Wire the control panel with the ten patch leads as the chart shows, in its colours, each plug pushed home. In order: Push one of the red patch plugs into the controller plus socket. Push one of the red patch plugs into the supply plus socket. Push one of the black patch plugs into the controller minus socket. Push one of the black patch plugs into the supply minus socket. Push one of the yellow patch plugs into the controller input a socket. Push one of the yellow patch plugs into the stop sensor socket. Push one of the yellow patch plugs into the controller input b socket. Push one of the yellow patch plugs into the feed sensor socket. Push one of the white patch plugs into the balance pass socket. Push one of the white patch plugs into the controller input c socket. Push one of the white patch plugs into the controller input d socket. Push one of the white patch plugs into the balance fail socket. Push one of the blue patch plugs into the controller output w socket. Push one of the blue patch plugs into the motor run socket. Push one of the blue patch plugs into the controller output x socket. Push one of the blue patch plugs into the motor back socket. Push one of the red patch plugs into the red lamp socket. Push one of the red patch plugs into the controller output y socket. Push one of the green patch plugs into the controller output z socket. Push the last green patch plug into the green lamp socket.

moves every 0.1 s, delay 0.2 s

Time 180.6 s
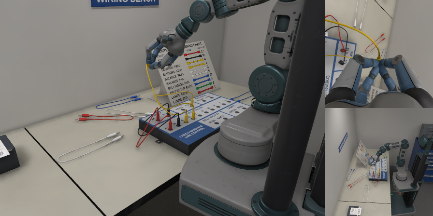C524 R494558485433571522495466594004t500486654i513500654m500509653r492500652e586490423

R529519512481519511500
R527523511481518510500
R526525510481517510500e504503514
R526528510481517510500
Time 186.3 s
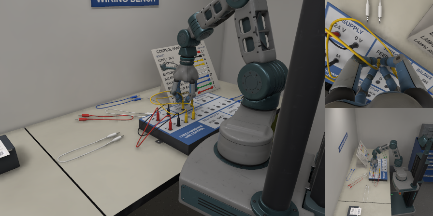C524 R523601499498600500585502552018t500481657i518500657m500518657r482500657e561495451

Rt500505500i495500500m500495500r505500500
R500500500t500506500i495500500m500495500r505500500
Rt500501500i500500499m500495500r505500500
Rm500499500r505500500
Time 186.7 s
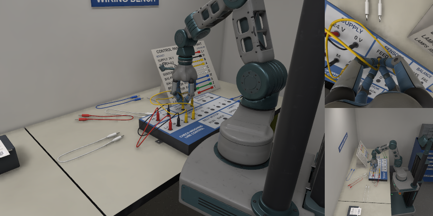C524 R523601498500600500585501552008t500486658i514500658m500513658r487500657e560495451

Rt500508496i489500495m500490495r509500495
Ri489500496
R500503500
R500505500
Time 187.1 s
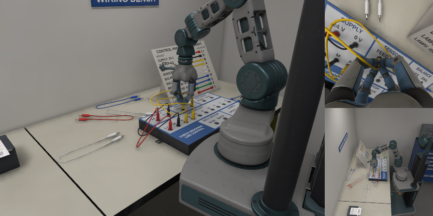C524 R524601498500600500585501552004t500488657i513500657m500512658r490500658e560495451

R500507500
R500509499
R500510499
R500510499
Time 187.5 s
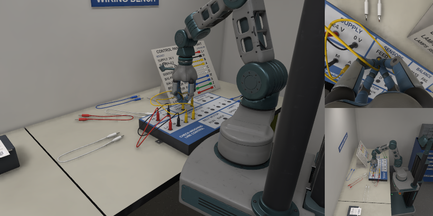C524 R523602499499600500585501552003t500489657i512500657m500511657r490500657e560496451

R500507500
hold
hold
R500504500t500505497i493500496m500493496r506500497
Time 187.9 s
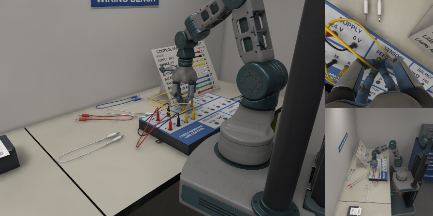C524 R523603499499600500585500552003t500489657i512500657m500511657r490500657e559496452

R500500500t500500499i498500498m500499498r500500499
Rt500492500i507500500m500508500r491500501
Rt500490500i509500500m500510500r489500501
Rt500489501i510500501m500511501r488500501
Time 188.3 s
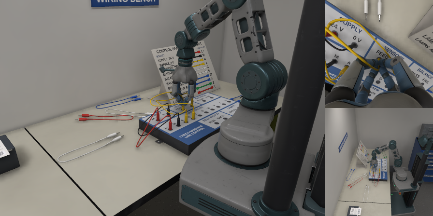C524 R524603499500600500585500552004t500488657i513500657m500512657r489500657e560496452

Rt500495500i506500500m500506500r494500500
Rm500502500
R500499500t500499500i502500500m500502500r498500500
R500496500
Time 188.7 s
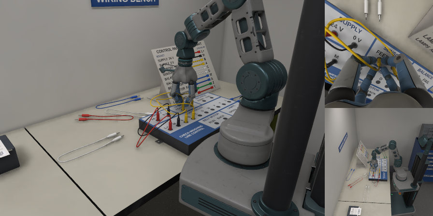C524 R524603498500600500585501552025t500478657i522500657m500522657r478500657e559496452

R500491500
R500486500e507499494
R500481500
R501474500
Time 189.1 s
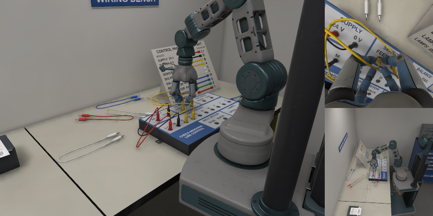C524 R523600499500600500585501552027t500477657i523500657m500523657r477500657e561495450

R500469499
R501469494498500498500t500505498i494500497m500493497r507500497
R503470488496500496500t500502500i498500500m500498500r502500500
R502465484491500493500t500505498i492500497m500492497r509500497
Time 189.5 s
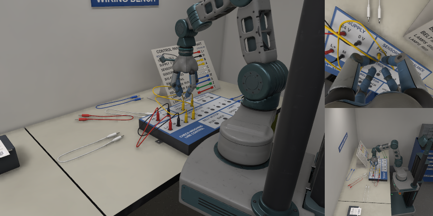C524 R524588498500600500585500552027t500477657i523500657m500523657r477500657e564493446

R500460482486500488500t500510496i485500493m500485493r515500493
R496460484483500485500t500502499i498500499m500498499r502500499
R490465486481500482500t500496502i506500503m500506503r494500503
R483472489480500480500e453514534
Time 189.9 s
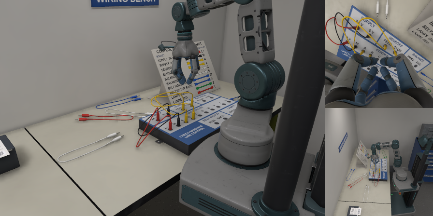C524 R525572491512598485585498552008t500485654i512500653m500512653r488500653e560493447

R475481494481500479500
R462498502488499480500
R456515510495498483500
R458530516503497489500
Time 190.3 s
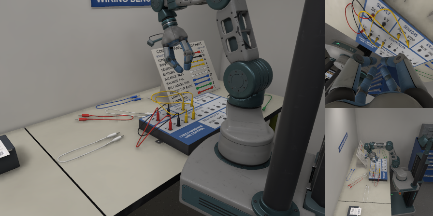C524 R517561487537584461583488554022t500479657i521500657m500521657r480500657e538500461

R462540519509497494500
R468545521512497499500
R471547522513497502500
R474550523513497503500
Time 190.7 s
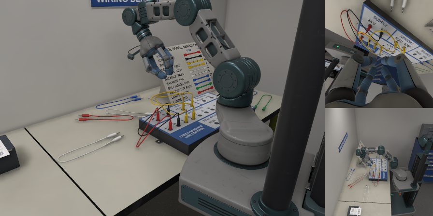C524 R500574494550580468579473556023t500479657i521500657m500521657r479500657e521514471

R477550522512497503500
R482545519508498502500
R488535515505499501500
R494521508
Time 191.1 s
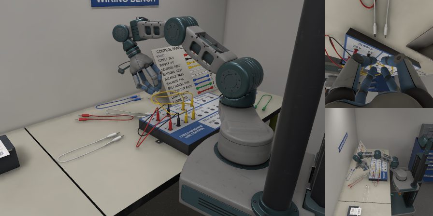C524 R490594504549586484577466554023t500479657i521500657m500521657r479500657e515534478

R498509502
R499503500
R499502500500500501500
hold
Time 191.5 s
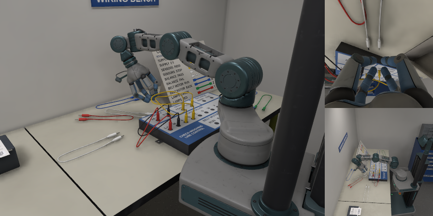C524 R487601507549586487577464553023t500479657i521500657m500521657r479500657e513540479

hold
R500514500
R500528501
R501534501
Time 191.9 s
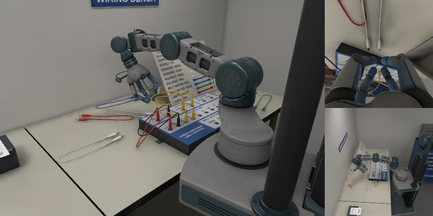C524 R487602507548587487577465553023t500479657i521500657m500521657r479500657e513542479

R501532500
R500524500
R500516500
R500508500
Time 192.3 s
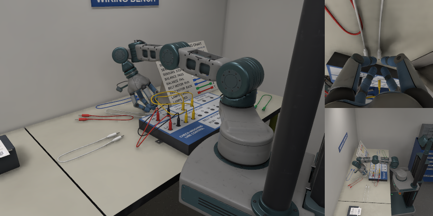C524 R488616507548586487577465553023t500479657i521500657m500521657r479500657e513553481

hold
hold
hold
Rt500503501i497500501m500495500r505500500
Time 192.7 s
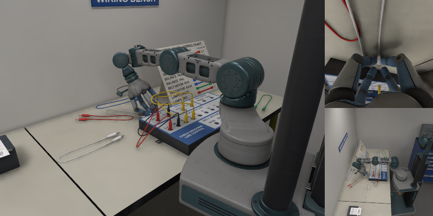C524 R487618507548587487577465553022t500480657i520500657m500521657r479500657e513554481

hold
Rt500501501i502500501
Rt500506496i490500494m500490494r511500494
Rt500515490i476500485m500477485r523500485
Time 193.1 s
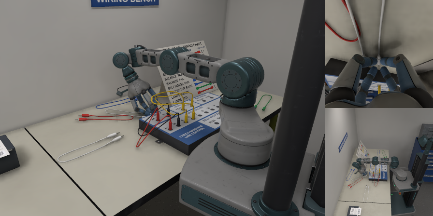C524 R487618508548587487577465553016t500482658i518500657m500517657r483500657e513554481

Rt500519488i471500481m500473481r527500481
Rt500518490i472500482m500476483r524500483
hold
hold
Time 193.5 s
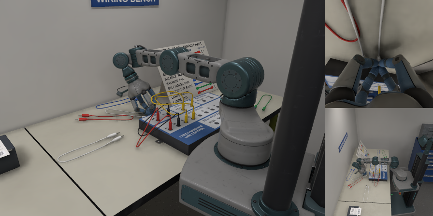C524 R487619507548587487577465553004t500486654i513500654m500509653r491500653e513555481

Rt500520487i469500477m500473480r526500480
Rt500522485i466500473m500470477r530500476
hold
R500498500
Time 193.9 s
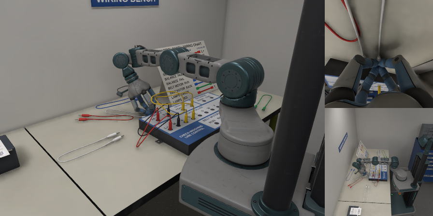C524 R487619507548587487577465553003t500487655i513500655m500509652r492500653e513555481

R500495500
R500490500t500519488i470500478m500475481r525500481
R500486500t500514492i477500485m500482488r518500488
R500483500t500509496i485500492m500490494r510500494
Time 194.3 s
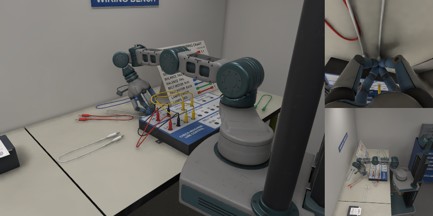C524 R487617507548587487577465553003t500487655i513500655m500509653r492500653e513553481

R500483499500501500500t500508496
R500488500
hold
R500500500
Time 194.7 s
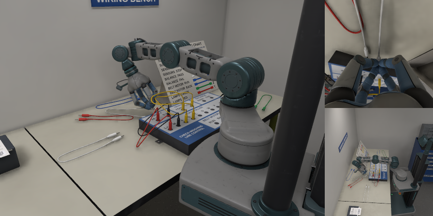C524 R487610507548587487578465552004t500486655i513500655m500510653r491500653e513547480

hold
hold
hold
Re503507497
Re504514495
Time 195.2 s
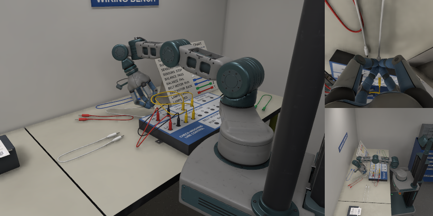C524 R487610507548587487578465552004t500486655i513500655m500510653r491500653e513547480

R500499500e502514496
R500491499t500510495i483500490m500487492r513500492e502500497
R500478498501499501500t500509496i485500492m500489494r511500494e502484497
R502468497501499505500
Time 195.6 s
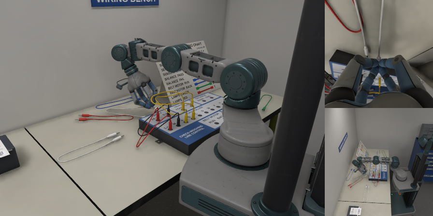C524 R487609507548587486578465552004t500486655i513500655m500510653r491500653e515550478

R503462497501499510500i485500491
R504457498502499515500t500511493i481500488m500485490r515500490
R504459497503499518500t500514491i477500485m500481487r519500487
R503461497503499520500t500517489i474500481m500477484r523500483
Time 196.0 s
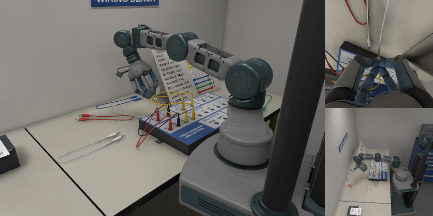C524 R488593506536593490581474553004t500486655i513500655m500510653r491500654e523536475

R503462497503498521500t500519488i470500478m500474481r526500481
R504463497503498522500t500522486i467500475m500471478r529500478
R504464498503498523500t500523485i466500473m500470476r530500476
R503465498504498523500
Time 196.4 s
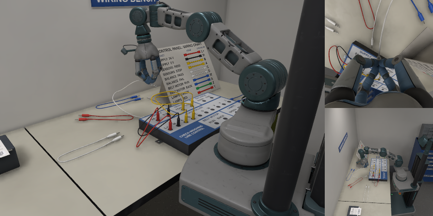C524 R488577505507600496584497554003t500487655i513500655m500509653r492500653e540517466

R503466497504498523500
R503466496504498524500
R503465497504498524500
R503465496505498523500
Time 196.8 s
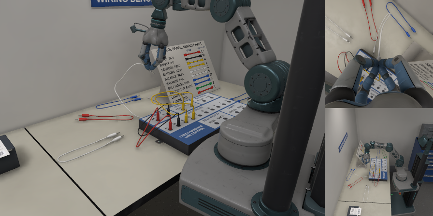C524 R489562504473596502579520558003t500487655i513500655m500509653r492500653e558503457

R503465496505498523500
R502465496505498522500
R502464497504498522500
R501464497504498521500e522499488
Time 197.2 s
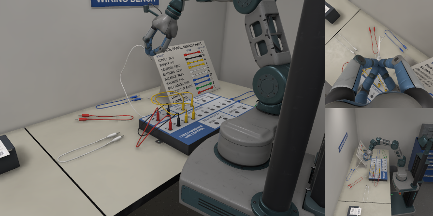C524 R489546503444582509567540562003t500487655i513500655m500509653r492500653e571498448

R501463497504498519500
R500461498504499516500
R497459500503499513500
R490462505502499508500
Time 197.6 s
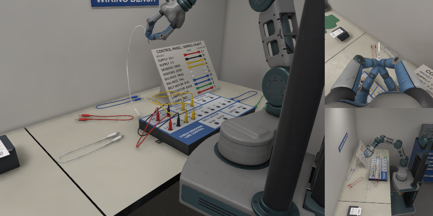C524 R489530502424563512554552567003t500487655i513500655m500509653r492500653e579497443

R482466512501500504500t500520487i469500477m500473480r526500480
R471481520t500523485i466500473m500470476r529500476
R466495525
R471513523
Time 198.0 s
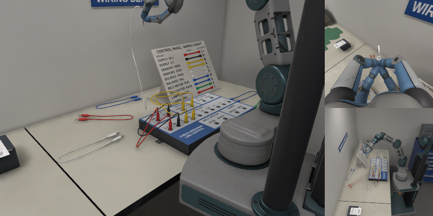C524 R481516506419557513549554568003t500487655i513500655m500509653r492500653e573497451

R481528518e490512513
R499536511e505512501
R516538506e515506493
R528535504
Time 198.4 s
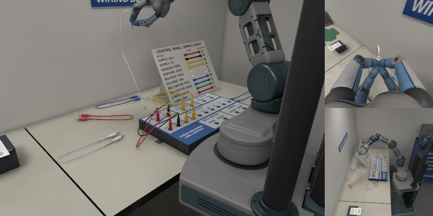C524 R473526514419557512549555568003t500487655i513500655m500509653r492500653e568502458

R535531504
R539526505
R541522506t500519488i471500479m500475482r524500482
R541521506t500513492i478500485m500483488r517500488
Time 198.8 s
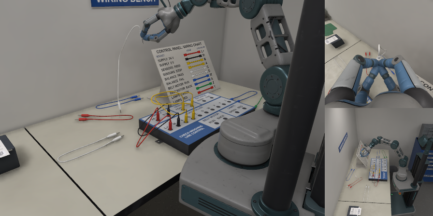C524 R487539516419557513549554568003t500487655i513500655m500509653r492500653e577503453

R541521506t500508496i486500492m500490494r510500494
R541522506
R540523506e519510503
R539524506t500510494i483500490m500487492r513500492
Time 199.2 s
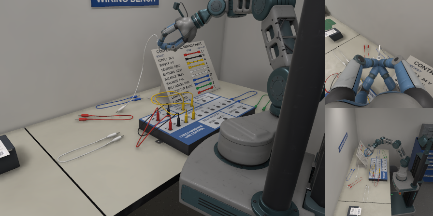C524 R505548519419557513549554568004t500486655i513500655m500510653r491500653e586505452

R538526505t500509495i485500491m500489493r511500493
R537528504
R537529504t500510495i483500490m500487492r513500492
R536529504
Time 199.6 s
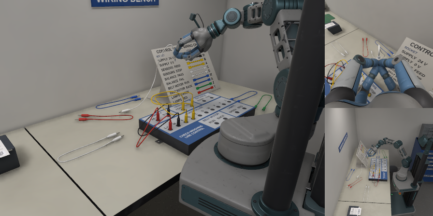C524 R522559521419557513549554568004t500486655i513500655m500510653r491500653e594509454

R535529503i484500490e515504510
R535530503i483500490
R534530504t500512493i479500487m500483489r517500489e516508511
R534531503t500515491i476500483m500479486r521500486e517512511
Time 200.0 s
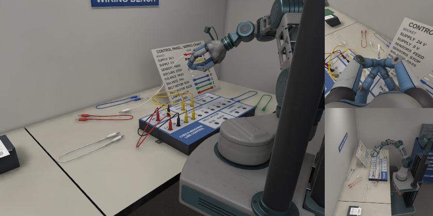C524 R537572523419557513549555568004t500487655i513500655m500510653r491500653e601512457

R532533503t500511494i482500489m500485491r514500491
R526536503i481500488r515500491
R521538502t500508496i485500492m500489494r511500494
R511535501
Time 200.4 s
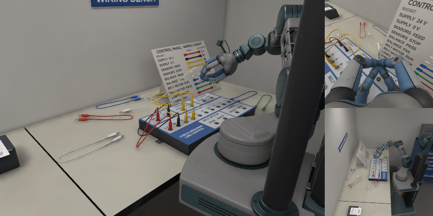C524 R551586524419557513549555568004t500487655i513500655m500510653r491500653e608519461

R504529500i485500491r511500493
R500521500
R500514500
R500508500
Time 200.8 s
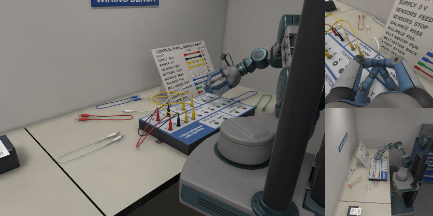C524 R554599524419557513549555568004t500487655i513500655m500510654r491500654e610525465

R499504500
hold
hold
hold
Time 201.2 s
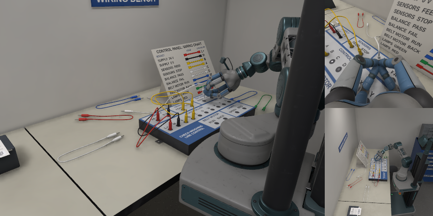C524 R553602524419557513549554568005t500486655i513500655m500510654r491500654e610526465

hold
R501504500e501504499
R501508500499500500500e501506500
R500509500e501508502
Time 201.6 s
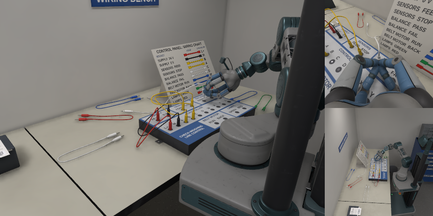C524 R553602524419557513549554568005t500486655i513500655m500510654r491500654e610527465

R499508500
R500505500
hold
R500500500
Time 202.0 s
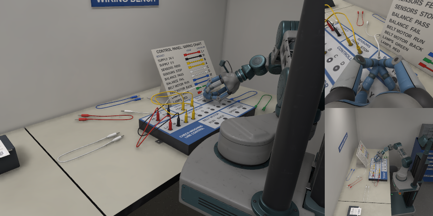C524 R554605524419557512549555568005t500486655i513500655m500510654r491500654e611529466

hold
R501500500500501499500
R504501499500501498500
R507503498500500496500
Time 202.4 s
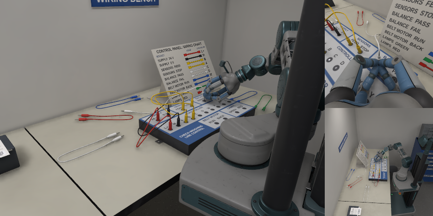C524 R554606524419558513550555567005t500486655i513500655m500510654r491500654e611529466

R505504499499500495500
R502505500499500495500t500512493i481500488m500484490r515500490
R500506500499500495500t500515491i477500484m500481487r519500487
R501506500498500495500t500517489i473500481m500477484r522500484
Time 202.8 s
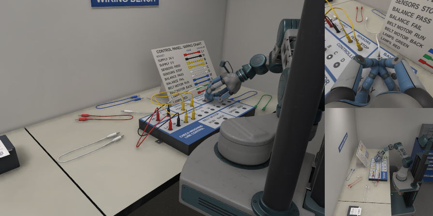C524 R555607524423562513553552567005t500486655i513500656m500510654r491500654e610527465

Rt500520488i470500478m500474481r526500481
Rt500522485i467500474m500471477r529500477
R501503500t500523484i465500472m500470475r530500475
Rm500470476
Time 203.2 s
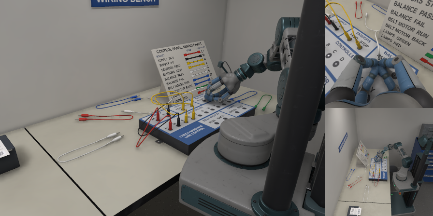C524 R555607524425565512554551566004t500486655i513500655m500509653r492500653e609526465

R501502500r529500476
R501501500
R501499500
R501498500
R501497500
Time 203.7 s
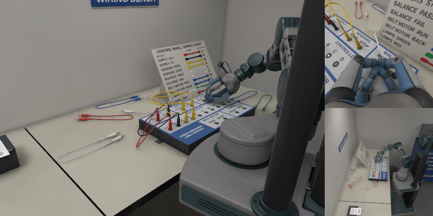C524 R555608524425565511555551566004t500486655i513500655m500509653r492500653e609526465

hold
hold
hold
R501501500
R501503500
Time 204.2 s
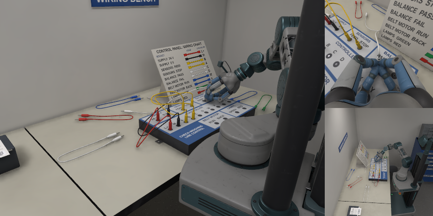C524 R555607524425566511555551566004t500486655i513500655m500509653r492500653e609526464

hold
Rt500522485i466500473m500471477r528500477
R501501500t500521486i467500475m500473479r527500479
R501500500t500521487i468500476m500474480r526500480
Rt500515491i476500484m500481487r518500487
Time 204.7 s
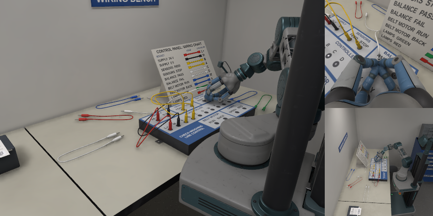C524 R555607524425565511555551566004t500486655i513500656m500509653r492500653e609526465

Rt500501498i495500495m500499498r500500498
R501497500t500492502i508500501m500513504r487500504
R500494500500500497500t500490502i511500502m500514504r486500504
R495489500498500484500t500490503i512500504r488500504
R490488501495500470500t500496501i506500502m500506502
R487488501494500463500
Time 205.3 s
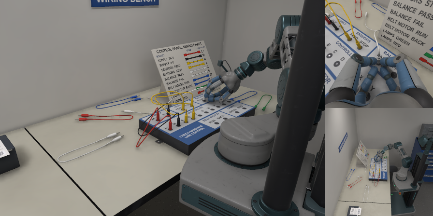C524 R556606524432572511560547565025t500477657i522500657m500521657r479500657e605521463

R488489502494500461500t500502500i499500500m500500501r499500500
R489491502494500460500t500506497i490500496m500491496r509500496
R489493501495500463500t500504500i495500500m500495500r505500500
R491496500497500476500t500504500i496500500m500496500
